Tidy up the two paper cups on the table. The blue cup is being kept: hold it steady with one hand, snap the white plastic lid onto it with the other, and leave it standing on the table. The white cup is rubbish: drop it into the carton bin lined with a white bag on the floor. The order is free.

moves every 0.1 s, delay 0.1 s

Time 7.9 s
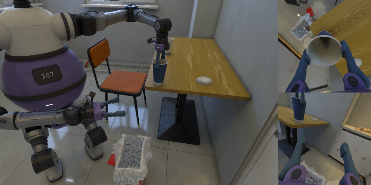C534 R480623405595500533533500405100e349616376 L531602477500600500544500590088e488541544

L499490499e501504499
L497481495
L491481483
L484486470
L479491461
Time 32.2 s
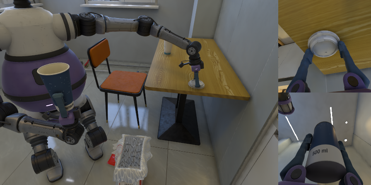C534 R433575368500400500524500403071e355616381 L591629473525597495520500598076e508554511

L483469488
L473472481
L465475475
L462477473500502500500
L462478473500504500500
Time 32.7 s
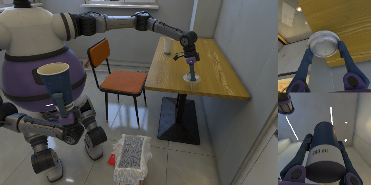C534 R433575368500400500524500403071e355616381 L577614463526596495520500598076e505549520

L461478472500505501500
L461478472500505501500
L461478472500505501500
L461477472500506501500
L461478472500506501500
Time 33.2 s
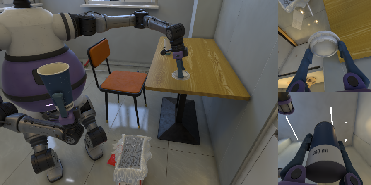C534 R433574368500400500524500403071e355616381 L555601448526596493529500596076e504547523

L461478472500506501500
L461478471500506501500
Re499500500 L461478471500506501500e507495484
L461478472500506501500
L462477473500506501500
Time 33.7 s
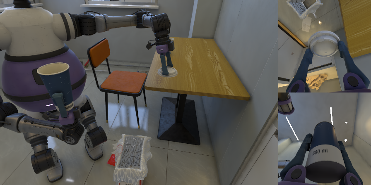C534 R433574368500400500524500403071e355616381 L534588433525596490540500592076e506546517

L462478473500506501500
L462478472500505500500
L461478472500505500500
L461477472500506501500
L461478473500506501500e505487464
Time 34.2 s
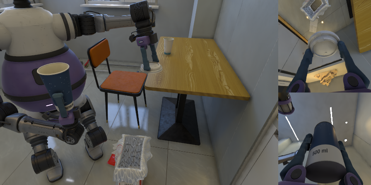C534 R433575368500400500524500403071e355616381 L512576417523596487549500587076e511544503

L462478473500506500500
L462477472500506500500
L462477472500506501500
L461478473500505501500e495479459
L461478473500505500500e491468464
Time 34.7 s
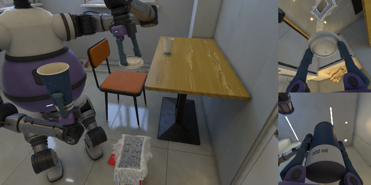C534 R433575368500400500524500403071e355617381 L491563402521597485559500581076e513536481

L461477472500506500500e487465465
L462477472500506501500e485472465
L462478473499506501500e482471468
L462479474499506500500e479472469
L465479475500505500500e479479469
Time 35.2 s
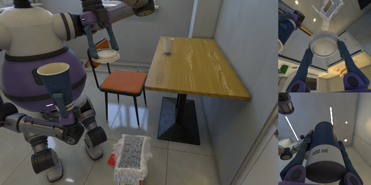C534 R433575368500400500524500403071e355616381 L469550387519597483567500574076e505519461

L469482478500505500500e480485471
L476486483499504500500
L483490488499503501500
L491494493e493493494
L496498497e496492500
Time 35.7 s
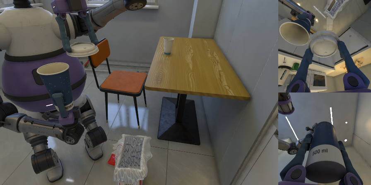C534 R433574368500400500524500403071e355616381 L455542377518597482572500569076e495511447

hold
L500500500
hold
hold
L492501497
L482503493
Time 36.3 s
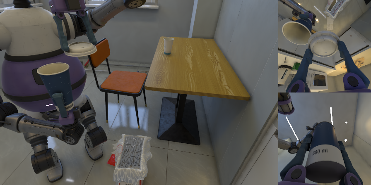C534 R433575368500400500524500403071e355616381 L455542376518597481572500569076e494509447

L474504490
L472503489
L472503489
L474504490
L479507492
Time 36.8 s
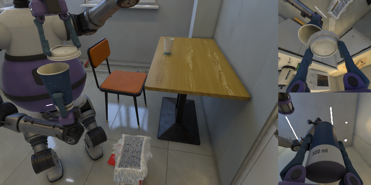C534 R433574368500400500524500403071e355616381 L442544371518597481572500569076e487508437

L483510494
L489512496e493500493
L494513497
L497512499
L499510500
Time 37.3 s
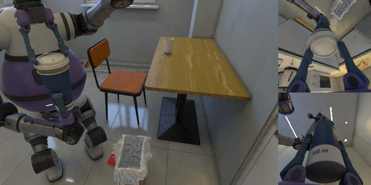C534 R433574368500400500524500403071e355616381 L433549368518597481572500569076e482508432

L500508500
L500508500
L500508500
L500508500
L500508500
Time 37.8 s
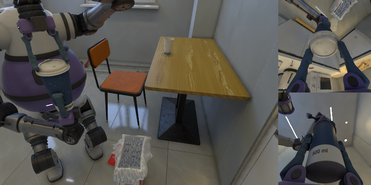C534 R433575368500400500524500403071e355616381 L433554368518597481572500569076e483510431

L500509500
L500511500
L500512500
L500511500
L499509500
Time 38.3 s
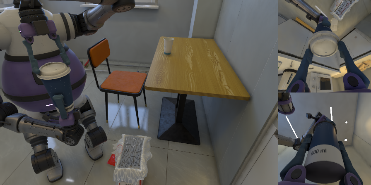C534 R433576368501400500524500403072e355616381 L433557368518596481572500569076e483511431

L499504501
L500499501
L500497500
L500496500
L499495500
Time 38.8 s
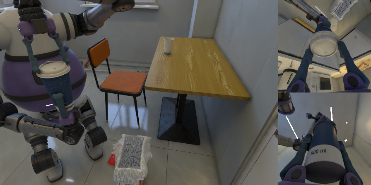C534 R433575368500400501524499403072e355616381 L433555368518597481572500569076e483511431

L500495500
L500496500
hold
hold
hold
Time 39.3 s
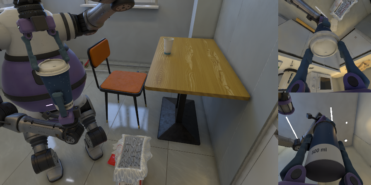C534 R433574368500400500524500403071e355616381 L433554368518597481572500569076e483510431

L500501500
R500502500500500500529 L500502500
L500502500
hold
hold
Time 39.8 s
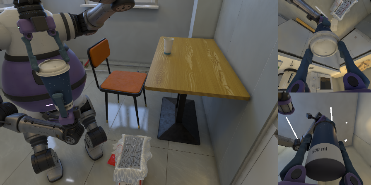C534 R433574368500400500524500403083e355616381 L433554368518597481572500569076e483511431

R500501500
R500505500 L500498500
R500509500e501499497 L500495500
R500511500e501499497 L500493500
R499511500e501500501 L501493500
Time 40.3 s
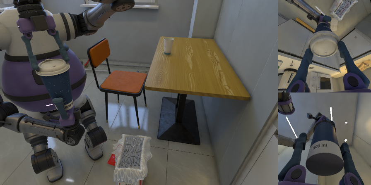C534 R433577368500400500524500403100e356616381 L433553368518597481572500569076e483510431

R495509499e497503506 L506495501
R489508497e491507508 L512497503
R484509496e485508505 L518499505
R479510494e481509504 L523499506
R475511491 L529498509
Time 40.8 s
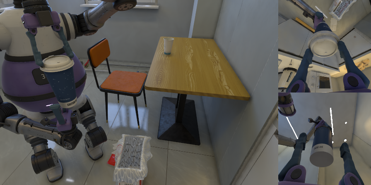C534 R429582367500400500524500403100e352618383 L438551369517597481572500569076e486510434

R471513488 L533499512e519502523
R468513484 L536501516
R466512482 L538502520500499499500
R469510482 L540504526500497499500
R472509483e478501493 L540507531501495500500
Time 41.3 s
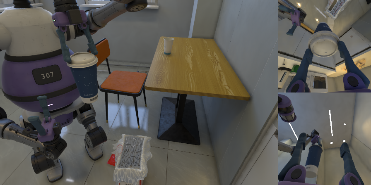C534 R412588360500400500524500403100e338622382 L457551377518596481572500569076e497513448

R478507486e483499493 L537510534501495500500
R484505490 L533512536501495500500
R491503494 L531513539500495500500
L529514540500495500500e512514548
R500500500 L528515541501495500500
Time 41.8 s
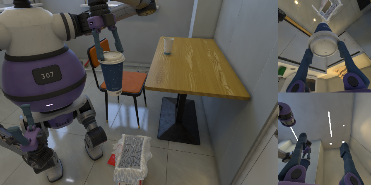C534 R401592353500400500524500403100e330622379 L477557396519597483565501576076e508521472

L527515541501496500500
L527515541501496500500
L528515541501495500500
L528515540501495500500
L528515540500495499500
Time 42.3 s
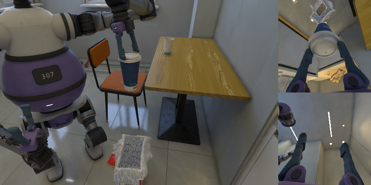C534 R401592353500400500524500403100e330622379 L492565419521597485559500581076e511532499

L527515540500495499500
L526514540501495500500
L526513538501496500500
L525513536500496500500
L523513534500496500500
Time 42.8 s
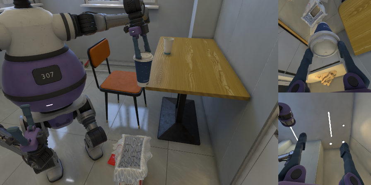C534 R401592353500400500524500403100e330622379 L507573441522597487551500586076e503544525

L521512532501496500500
L521511530501496499500e481514523
L520510528500497499500e482513519
L518510527500498500500e482512518
L516510525
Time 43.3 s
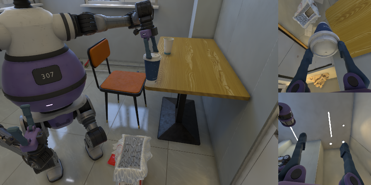C534 R401592353500400500524500403100e330622379 L519580459523596488545500589076e491552540

L515509522
L514509520
L512511517
L510513514
L508513512
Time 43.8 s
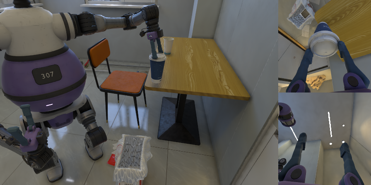C534 R401592353500400500524500403100e330622379 L527586471523597488545500589076e483556547

L506512509
L504512507
L503510505
L503507503
L502506502
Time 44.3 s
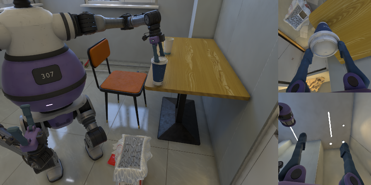C534 R401592353500400500524500403100e330622379 L531592476523597488545500589076e479557550

L501504501e499504500
L500502501
hold
hold
L500501500500499500524
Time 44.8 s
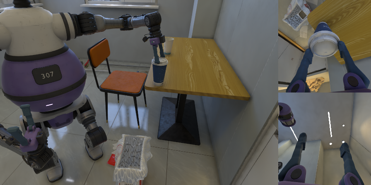C534 R401592353500400500524500403100e330622379 L531594477523597488545500590076e479558551

hold
hold
hold
L500499500
L500495500
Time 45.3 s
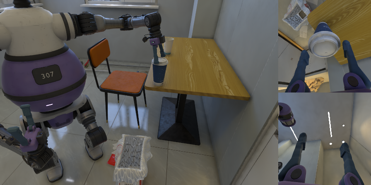C534 R401592353500400500524500403100e330622379 L531594477523597488544500590100e478558551

L500490500
L500486500
L500483501
L502476509500497498500
L505472519500494495500
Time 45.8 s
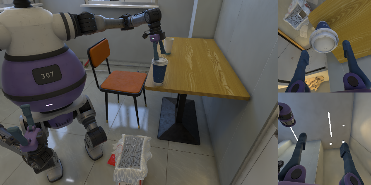C534 R401592353500400500524500403100e330622379 L531588477523597488544500590100e480557550

L507481533501492494500e485510509
L510494544501491494500e475514514
L512500549500491494500e470513515
L511500551500491494500e469511514
L510499550500491494500e472510511
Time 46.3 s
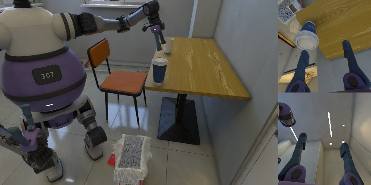C534 R401592353500400500524500403100e330622379 L536580496535594493530496595100e469562556

L511500550501491494500e474509509
L511500550501491494500e475508508
L511500550501490494500e478507506
L511499550501490493500
L511499550500491493500
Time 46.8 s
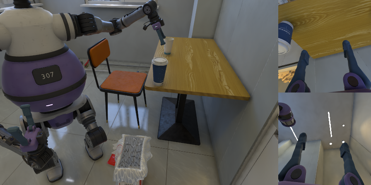C534 R401592353500400500524500403100e330623379 L541580524546589500512493599100e455567561

L510500550500491494500
L510500550501491494500e488506501
L510499550501491493500e490507500
L511499549500491493500e493505500
L511500550501491493500e496503500
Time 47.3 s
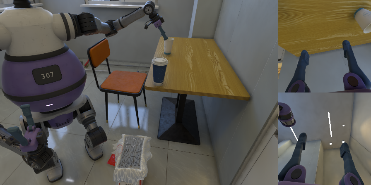C534 R401592353500400500524500403100e330622379 L547580552555583509494493600100e447570562

L511499550501491493500e497502500
L510499549500490494500e501502499
L510499550501490494500
L511499549501491493500
L511499549501491493500
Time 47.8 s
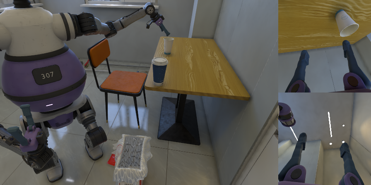C534 R401592353500400500524500403100e330622379 L553580581562576520476494597100e446571562

L511499548500491494500
L510500546500491494500
L509504540501492494500
L508510533501493495500
L506516521501494495500
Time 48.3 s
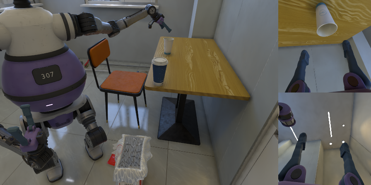C534 R401592353500400500524500403100e330622379 L558580607566569530460498592100e452569561

L504520511501495496500
L502518505500496497500
L501514502500497498500
L500509499
L500504499
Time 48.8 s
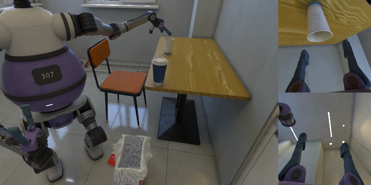C534 R401592353500400500524500403100e330622379 L560590614567565536452500588100e453574559

hold
hold
hold
L509504501
L517510503
L518514504
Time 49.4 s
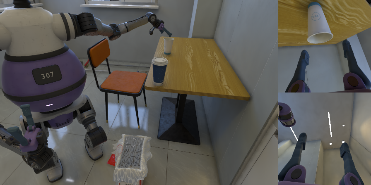C534 R401592353500400500524500403100e330622379 L561591614567565537452500588100e454574558

L514515504
L509516502
L505517501
L502515501
L500513500
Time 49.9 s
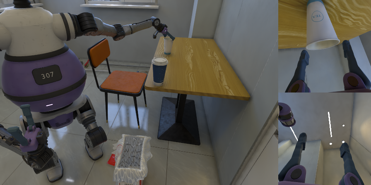C534 R401592353500400500524500403100e330622379 L568600615567565537452500588100e462574556

L499511500
L499508500
L500504500
hold
hold
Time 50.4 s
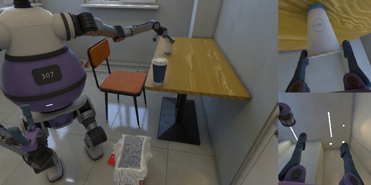C534 R401592353500400500524500403100e330622379 L568605615567565537452500588100e462576555

L500500500500500500483
hold
hold
hold
L500499500
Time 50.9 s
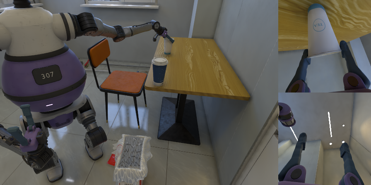C534 R401592353500400500524500403100e330622379 L568605615567564537452500588085e462576555

L500493500
L500486500
L500484500
L500486500
L500491500
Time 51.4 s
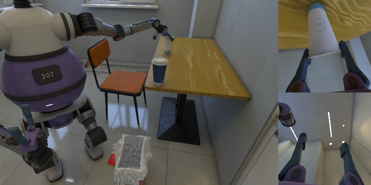C534 R401592353500400500524500403100e330622379 L568600615567564537452500588083e462574556

L500496500
hold
hold
L504496491
L509493481
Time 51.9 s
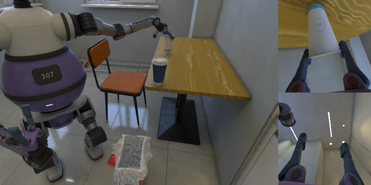C534 R401592353500400500524500403100e330622379 L568598615567565537452500588083e462573556

L513490473
L516488467
L519486461e509501495
L521484457e513500494
L521483455e514497494
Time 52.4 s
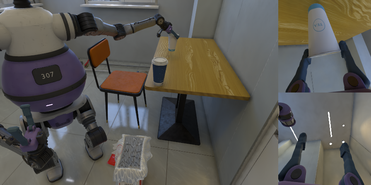C534 R401592353500400500524500403100e330622379 L575592600567564537452500588083e464574555

L520484455500500500500
L518484453
L515484452
L511484452
L507484451e513495493
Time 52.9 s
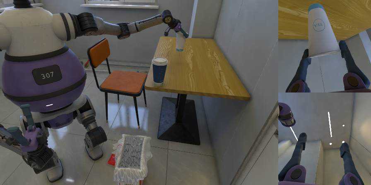C534 R401592353500400500524500403100e330622379 L586583574567564537452500588083e472570552

L503485450e512496493
L500486450500501500500e511495494
L496487451500502500500
L493487451
L489488451500502501500
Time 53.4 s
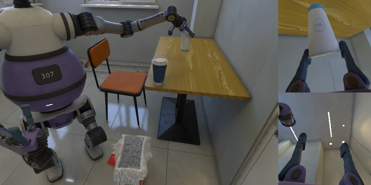C534 R401592353500400500524500403100e330622379 L587574546568564536453500588083e478568549

L486489451500503501500
L483490452499503500500e508496495
L482490452499503500500e510497493
L482489452e513493491
L482489452500502501500e515488490
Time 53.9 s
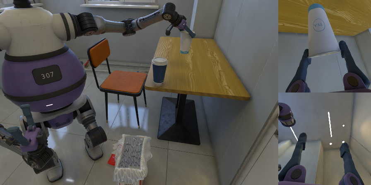C534 R401592353500400500524500403100e330622379 L579568519569564533457500590083e483565546

L482490452500503501500e516487488
L482491452e518486485
L482490452499502500500
L481490452500503501500
L481489452500503501500
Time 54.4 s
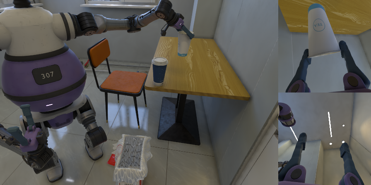C534 R401592353500400500524500403100e330622379 L568562492571564530460500592083e492557539

L482490452
L482492452500502500500
L481494452500503500500
L479500453500503501500
L477507455
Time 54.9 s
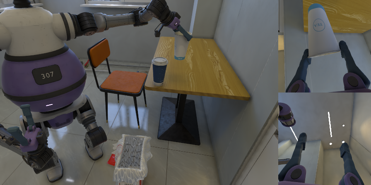C534 R401592353500400500524500403100e330622379 L558557465572564527465500594083e502544525

L477517459499502500500
L477526463499503500500e509489474
L478535472500503501500e507494478
L479541480500503500500e505500484
L481547487e504503488
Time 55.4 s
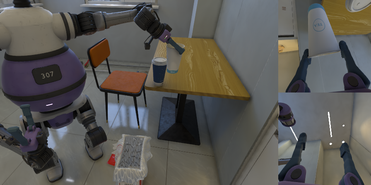C534 R401592353500400500524500403100e330622379 L545569443573564525468499595083e509537510

L484548492499502501500
L485549496499503501500
L485550498500503501500
L485550498500503501500
L485550498e504508483
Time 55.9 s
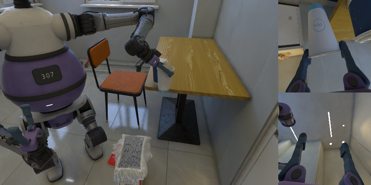C534 R401592353500400500524500403100e330623379 L536596439574564521473500596083e511541504

L484550498500502500500
L484549497500503500500
L484549496500503501500
L483549495500502501500
L481548493499502501500
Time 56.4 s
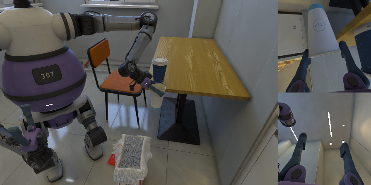C534 R401592353500400500524500403100e330622379 L527624437575564518477499597083e513548492

L480547491499503501500
L479546490500503500500e494537477
L477546489500503500500e491539476
L476544488e490531472
L476543485500502501500e487531472
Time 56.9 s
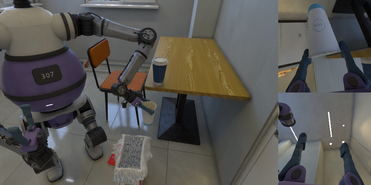C534 R401592353500400500524500403100e330622379 L516650433575564515481499598083e511566476

L475542483500503501500e482538478
L474541483499503500500
L473539482499503500500
L474536482
L477531484500501501500
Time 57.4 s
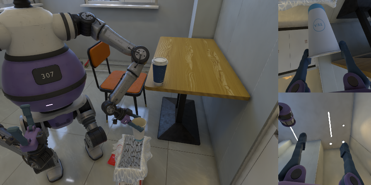C534 R401592353500400500524500403100e330622379 L502674423576564511485500599083e500586462

L481526486500501501500e480519482
L485520489e483514485
L488515492e486511490
L493509496
hold
